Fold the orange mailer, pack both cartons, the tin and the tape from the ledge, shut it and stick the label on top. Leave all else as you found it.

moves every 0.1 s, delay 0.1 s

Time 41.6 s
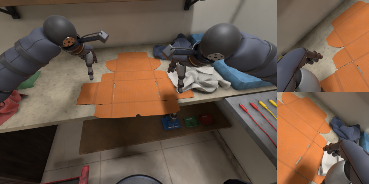C547 R537577339500600500487500599096t515488623i521606624m504606625r487607622l472604602e617554300 L452578358500600500513500401096t515512623i521394624m504394625r487393622l472396602e393562292 E493548

hold
R500498500 L500498500
R500492500e500492500 L500492500e500492500
R500485500e500484500 L500485500e500484500
R500479499e500480500 L500479499e500480500
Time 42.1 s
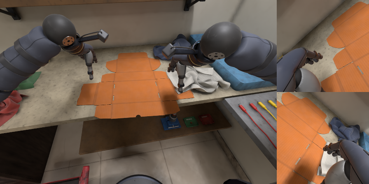C547 R537576339500600500487500599096t515488623i521606624m504606625r487607622l472604602e616554300 L452577358500600500513500401096t515512623i521394624m504394625r487393622l472396602e393562292 E493548

R500474499e499478501 L500474499e501478501
R500475500e499477501 L500474500e501477501
R500479500e500479500 L500479500e500479500
R500480500e500480500 L500481500e500480500
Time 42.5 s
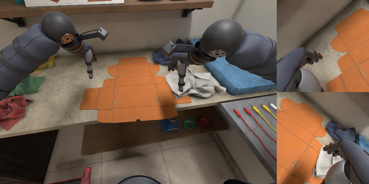C547 R537575339500600500487500599096t515488623i521606624m504606625r487607622l472604602e616554301 L452576358500600500513500401096t515512623i521394624m504394625r487393622l472396602e393562292 E493548

R500480500e500480500 L500481500e500480500
R500481500e500481500 L500481500e500481500
R500482500e500482500 L500481500e500481500
R500481500e500481500 L500481500e500481500
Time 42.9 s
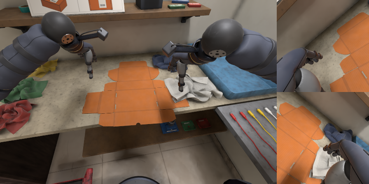C547 R537575339500600500487500599096t515488623i521606624m504606625r487607622l472604602e616554301 L452576358500600500513500401096t515512623i521394624m504394625r487393622l472396602e393562292 E493548

R500481500e500481500 L500481500e500481500
R500484500e501482499 L500484499e499483499
R500491500e501487498 L500491499e498487498
L500497500e498495498
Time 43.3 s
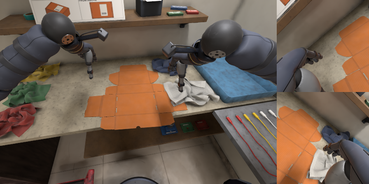C547 R537576339500600500487500599096t515488623i521606624m504606625r487607622l472604602e616554301 L452577358500600500513500401096t515512623i521394624m504394625r487393622l472396602e393562292 E493548

hold
hold
hold
hold
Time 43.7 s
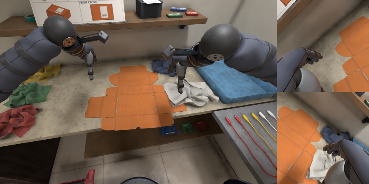C547 R537577339500600500487500599096t515488623i521606624m504606625r487607622l472604602e617554300 L452578358500600500513500401096t515512623i521394624m504394625r487393622l472396602e393562292 E493548

E506498
E526494
L500500500 E549488
E561485
E551487
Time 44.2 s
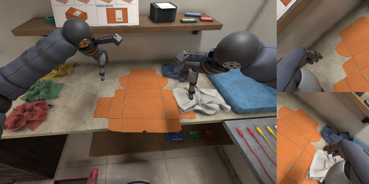C545 R551577333500600500500500600096t515488623i521606624m504606625r487607622l472604602e624554285 L468579363500600500501500400096t515512623i521394624m504394625r487393622l472396602e402562304 E500546

hold
hold
hold
hold
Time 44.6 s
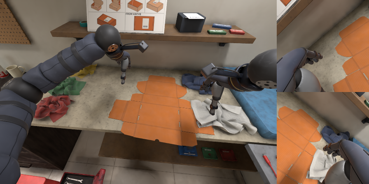C543 R565578325500600500514500599096t515488623i521606624m504606625r487607622l472604602e631555267 L487579366500600500487500401096t515512623i521394624m504394625r487393622l472396602e413563317 E508544

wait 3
B495500502
B483500506
B471500511
B469500512
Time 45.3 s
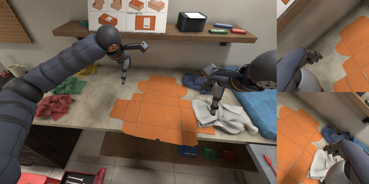C544 R565579324500600499514501599096t515488623i521606624m504606625r487607622l472604602e630555264 L487580365500600499486499401096t515512623i521394624m504394625r487393622l472396602e413563316 E508544

B479500509
R500500501
hold
hold
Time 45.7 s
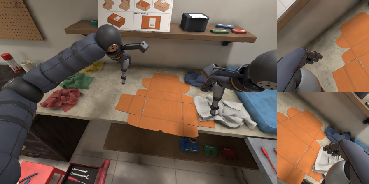C543 R565577325500600501514499599096t515488623i521606624m504606625r487607622l472604602e631555269 L487578366500600501486501401096t515512623i521394624m504394625r487393622l472396602e414563320 E508544

hold
hold
hold
hold
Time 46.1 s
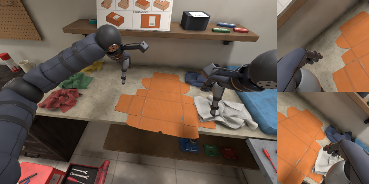C543 R565578325500600500514500599096t515488623i521606624m504606625r487607622l472604602e631555267 L487579366500600500486500401096t515512623i521394624m504394625r487393622l472396602e413563318 E508544

hold
hold
Li501500500r500507501l500501501
Li502500500m501500500r500533498l502518507
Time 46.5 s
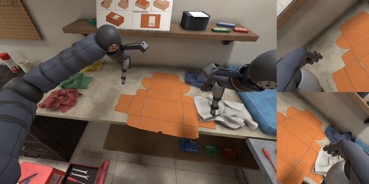C543 R565578324500600500514500599096t515488623i521606624m504606625r487607622l472604602e631555266 L487579365500600500486500401096t515512623i521394624m504394625r487393622l472396602e413563317 E508544

Lm502500500r501561474l505549500
Li502500500r502553453l507562474
Lr500527452l504541454
Lr501506475l501514463
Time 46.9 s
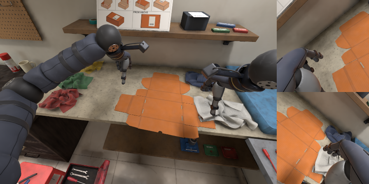C543 R565578325500600500514500599096t515488623i521606624m504606625r487607622l472604602e631555266 L487579365500600500486500401096t515512623i524395624m506394625r488458585l478457590e413563317 E508544

Ll500500482
Lr501500498l501500496
Lr500500498l501500498
Ri501500500r500494501l500499500 Lr500500498l501500498
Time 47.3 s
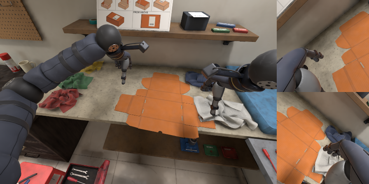C543 R565578325500600500514500599096t515488623i521606624m504606625r487607622l472604602e631555266 L487579366500600500486500401096t515512623i524395624m506394625r490460569l479462562e413563317 E508544

Ri502500500m501500500r500467498l502482507 Lr500500498
Rm502500500r502439474l505451500 Lr500500498
Ri502500500m502500500r502447453l507439474 Ll500499499
Rr504472453l505458452
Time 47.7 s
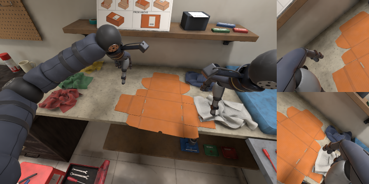C543 R565578325500600500514500599096t515488623i523605624m506606625r489546595l476552600e631555266 L487579366500600500486500401096t515512623i524395624m506394625r490460567l479461560e413563317 E508544

Rl503486463
Rr500499492l500500482
Rr500500498l500501496
R502504501502499500500t500507501i500490501m500492500r500501496l501501497 L501504504501501499500t500493501i500511501m500508500
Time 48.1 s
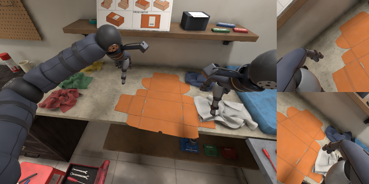C543 R565578325500600500514500599096t515488623i524605624m506606625r490539570l478538562e631555266 L487579366500600500486500401096t515512623i524395624m506394625r490460567l479461560e413563317 E508544

R506513504505497500500t500512501i500485501m500488500 L504512512504504498500t500488501i500515501m500512500
R510523508508495500500t500513501i500487500m500488500 L507521521507507498500t500488501i500513500m500512500
R514531510510494500500t500512500i500489500m500488500 L509529529510510497500t500488500i500510500m500512500
R516537511512493500500t500506500i500495500m500489500 L510534534511512496500t500494500i500505500m500510500
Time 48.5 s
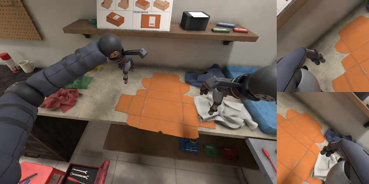C543 R568585328500600509508491599076t515501624i524590625m506593625r490540566l479539560e633558261 L490586373503600507479508403076t515500624i524410625m506407625r490460567l479461560e412566317 E508544

R517540513514492500500t500505500i500496500m500495500 L510536537512512495500t500495500i500504500m500505500
R517541513515492500500t500504500 L511537538513512495500t500496500r500500499
R517540512514492500500t501516499i499492500m500495499r500500498l500500498 L511537537513513495500t501483499i499508500m500506499r500500498l500500498
R515538510512493500500t500502500i500499500m500499500r500500499l499500500 L510537534512512495500t500498500i500502500m500501500r500500499l500501500e506518496
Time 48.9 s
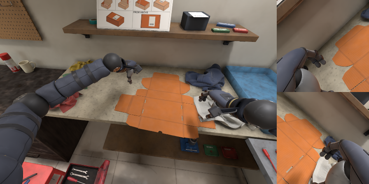C543 R575603334498596528497471596062t515508624i524584625m506586625r490540566l479539560e638564244 L495602390512596523462526411062t515492624i524416625m506414625r490460566l479461560e413577314 E508544

R512535508509495501500i500502500m500499500r500500501l500500501 L508535529510510496500t500502500i500498500m501500500l500500501e508514498
R509531506507496501500r500500501 L506533523508507497500r500500501l500500501e510513499
R506528504505497500500 L505531517506505497500i500498500
R503523502 L503527510504503498500
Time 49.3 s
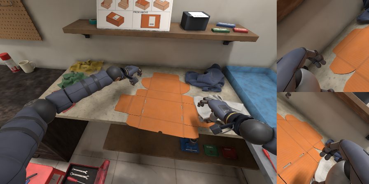C543 R580619338495591541489459591060t515509624i524584625m506584625r490540566l479539560e638568237 L499618403522591534452540422060t515490624i524416625m507415625r490460566l479461560e417584313 E508544

R501518501501500500500 L501522504
R500512501 L500515501
R500505500 L500506500
R500501500 L500501500500500500500
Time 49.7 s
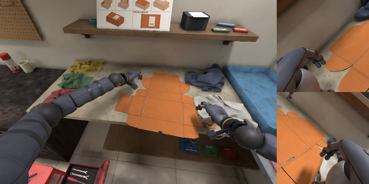C543 R580625338494591541489458590060t515509624i524584625m506584625r490540566l479539560e638571237 L499625404523591535451542423060t515491624i524416625m507415625r490460566l478461560e419587312 E508544

hold
hold
Le501504498
Le505513495
Le509521492
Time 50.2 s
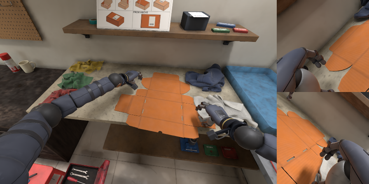C543 R581625338494591541489458590060t515509624i524584625m506584625r490540566l479539560e638571237 L499625404523591535451542423060t515491624i524416625m507415625r490460566l478461560e420590311 E508544

Le512523490
L500500500e514523490
Le516522490
Le518521489
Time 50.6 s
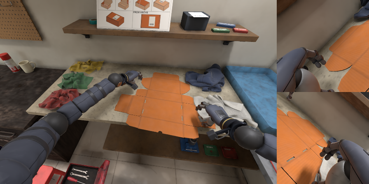C543 R581625338495591541489458590060t515509624i524584625m506584625r490540566l479539560e638571237 L499625404523591535451542423060t515491624i524416625m507415625r490460566l478461560e424598308 E508544

Le520520489
Le522519489
Le524517490
Le526515490
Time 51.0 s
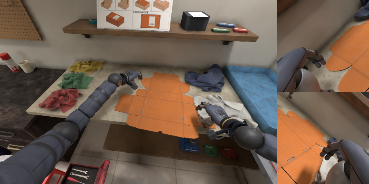C543 R581625338495591541489458590060t515509624i524584625m506584625r490540566l479539560e638571237 L499625404523591535451542423060t515491624i524416625m507415625r490460566l478461560e433607303 E508544

Le528514490
Le529512491
Le525508492
hold
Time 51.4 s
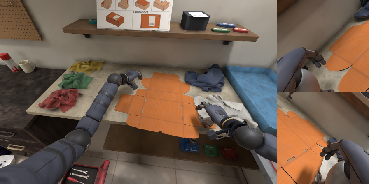C543 R580625338494591541489458590060t515509624i524584625m506584625r490540566l479539560e638571237 L499625404523591535451542423060t515491624i524416625m507415625r490460566l478461560e445612299 E508544

hold
hold
hold
hold
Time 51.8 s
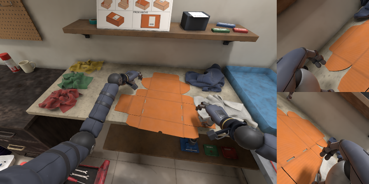C543 R581625338495591541489458590060t515509624i524584625m506584625r490540566l479539560e638571237 L499625404523591535451542423060t515491624i524416625m507415625r490460566l478461560e448613298 E508544

hold
hold
Re499507496
Re498511494
Re498511494
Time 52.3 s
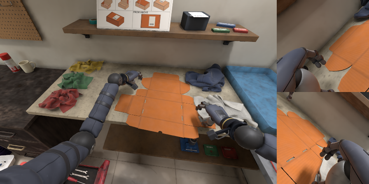C543 R580625338494591541489458590060t515509624i524584625m506584625r490540566l479539560e637574236 L499625404523591535451542423060t515491624i524416625m507415625r490460566l478461560e448613298 E508544

hold
hold
R500512499 L499512499e492501498
R499524499 L499524498e484501498
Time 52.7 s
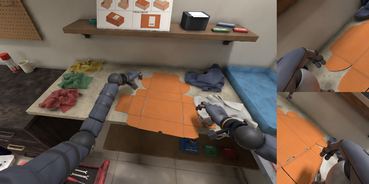C543 R581625338495591542489458590060t515509624i524584625m506584625r490540566l479539560e637575235 L499625404523591535451542423060t515491624i524416625m507415625r490460566l478461560e448613298 E508544

R499524499 L499524499e483500499
R500517500 L499517500e487499501
R500508500 L500508500e493499501
R500502499
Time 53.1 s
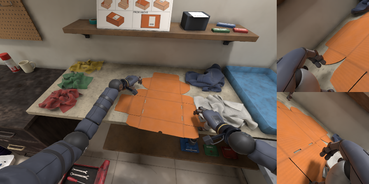C543 R580634338494591542489458590060t515510624i524584625m506584625r490540566l479539560e635580235 L499634404523591535451542423059t515490624i524416625m507415625r490460566l478461560e442613298 E508544

R500502500
Lt500502500
L500503500
R498501502t500497500 L501502498
R497500504 L503502495t500503500e495502498
R496500504t501498500 L504501494e493501498
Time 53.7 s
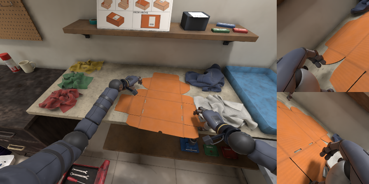C543 R580634338495591541489458590059t514510624i524584625m506584625r490540566l479539560e635580236 L499634403523591535451542423059t514489624i524416625m507415625r490460566l478461560e441613298 E508544

R495501503 L502501495e494501498
R493501503t502499500 L497501497t502504500e494500498
R490500502 L492501500t502504501
R486500502 L487501502
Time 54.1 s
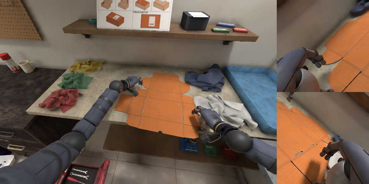C543 R578634339495591541489458590060t514509624i524584625m506584625r490540566l479539560e634582238 L499634401522591535451542423059t515490624i524416625m507415625r490460566l478461560e438613298 E508544

R483501503 L483502503
R482501503t502500501 L481502503
R482501503t503500501 L482502502t498504499
R485501503 L484502502t497505499
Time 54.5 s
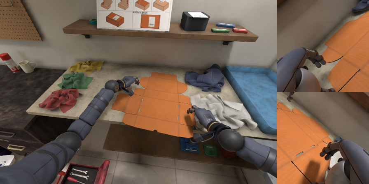C543 R571634340495591541489458590061t514509624i524584625m506584625r490540566l479539560e632586241 L493634402523591535451542423059t517490625i524416625m507415625r490460566l478461560e434613297 E508544

R488501502 L488502502
R492501501 L493502502t497504500
L497502501t497504500
Rt504499500
